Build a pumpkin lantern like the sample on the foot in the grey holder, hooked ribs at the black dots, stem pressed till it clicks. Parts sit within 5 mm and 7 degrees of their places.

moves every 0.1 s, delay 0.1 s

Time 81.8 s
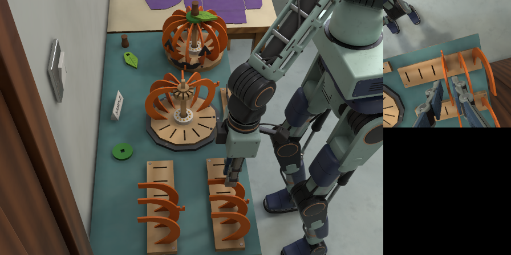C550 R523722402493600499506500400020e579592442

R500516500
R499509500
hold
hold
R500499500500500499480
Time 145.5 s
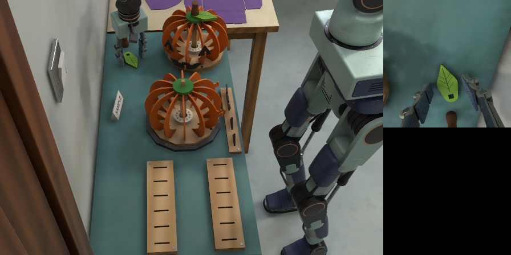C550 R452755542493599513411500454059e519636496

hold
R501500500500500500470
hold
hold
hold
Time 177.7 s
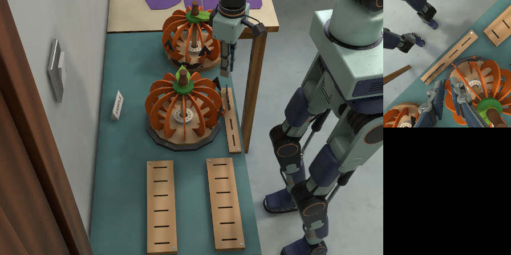C550 R525714485500600500445500417015e578574482

R504512520501536500500
R505516519501537500500
R505523519500537501500e479511490
R505531520500536501500e470516492
R504537517500530500500
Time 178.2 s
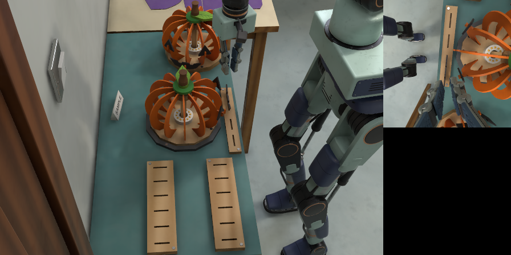C550 R527725496499600500404500471015e568579479

R503542512500522500500
R502538506500513500500
R502527502
R501516500500501501500
R500507500
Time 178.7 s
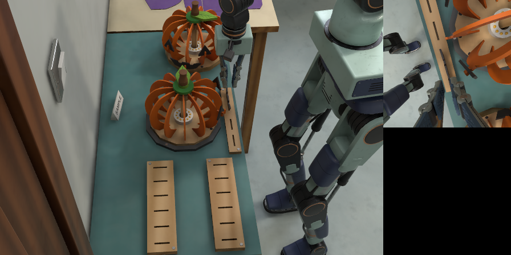C550 R528742499500600501400500494015e550589483

hold
R500500500
hold
hold
R499507500
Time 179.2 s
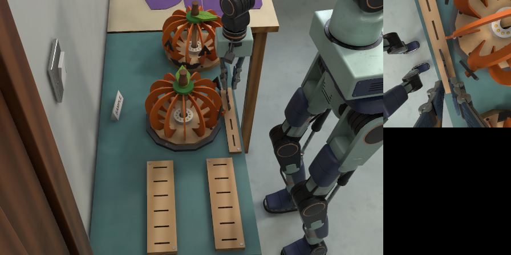C550 R528743499500600500400500494015e550589484

R498514500
R498518500500500499500
R498519500
R499517500
R500512500
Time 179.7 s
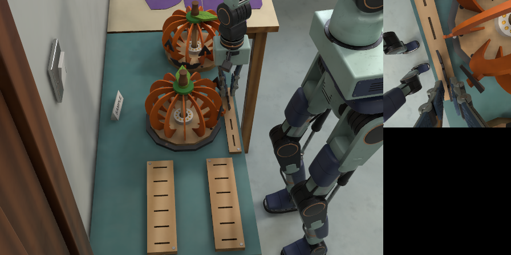C550 R528751499501600501400501494015e543595488

R500506499
hold
R500500500
R500500501500500500485
hold
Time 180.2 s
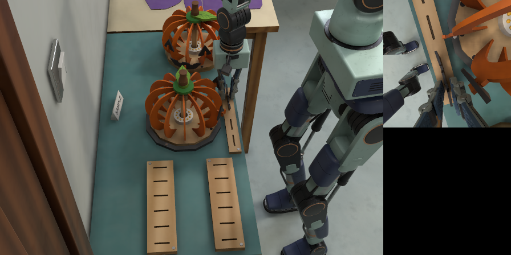C550 R528753499500600501400500494015e540597492

R500500500
hold
hold
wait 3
R500496500
R500491500
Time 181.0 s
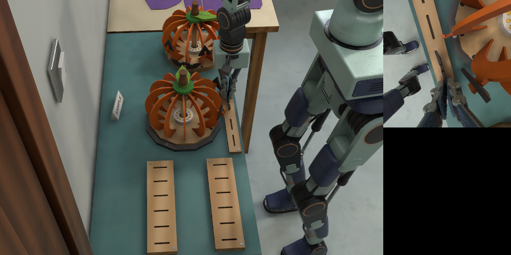C550 R528753499500600501400500494003e541597491

R500487500
R500485500
R500482500
R500476499
R499465496
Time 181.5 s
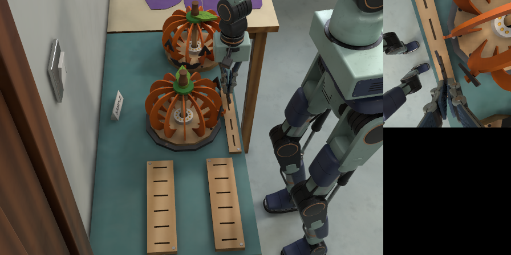C550 R528745499500600500400500494003e549590484

R498456492
R497452483
R496458474501501500500
R495484469
R495512469
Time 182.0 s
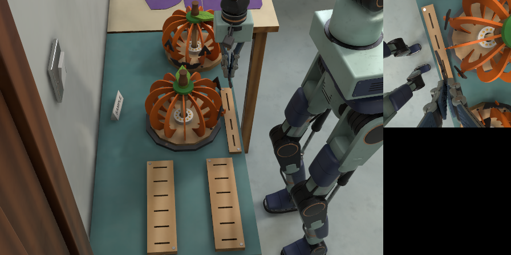C550 R527724492500600500400500495003e569579474

R496530480
R498533492
R500526499
R500518500
R498513499
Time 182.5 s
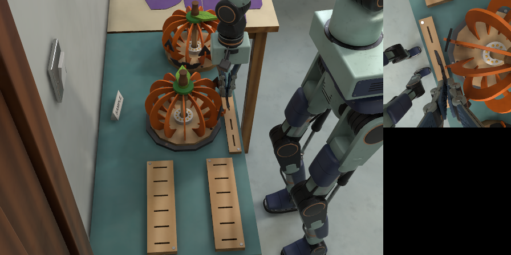C550 R525737484500600501400500495003e558588468

R495509499
R496505499
R498502500
hold
R500500500
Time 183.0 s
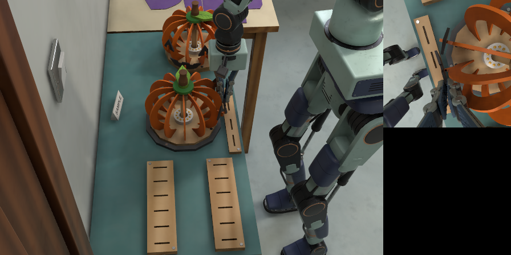C550 R524740483500600501400500495003e555590469

hold
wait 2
R499502499
R498503497500501500500
R498504497
R500503498
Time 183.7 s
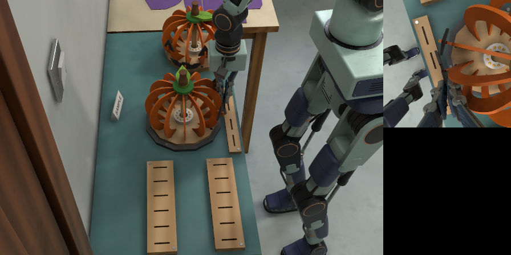C550 R523741482500600501400500496003e554591468

R500502500
R500503500
R500504500
R500504500
R500504500
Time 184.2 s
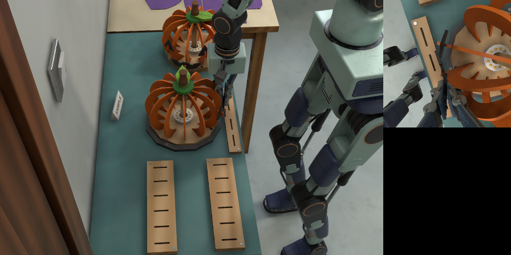C550 R523743482500600501400500496003e553592468

R500505500
R500506500
R500506500
R500504500
hold
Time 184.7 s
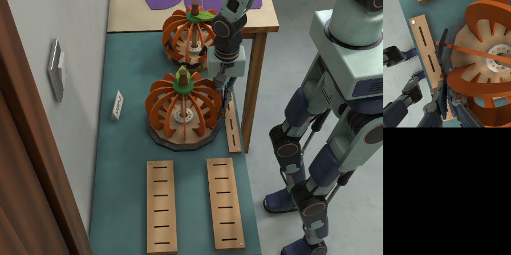C550 R523746482500600501400500496003e550593469

R500500500
hold
hold
R500500500500500500510
R500500500500500500506
hold
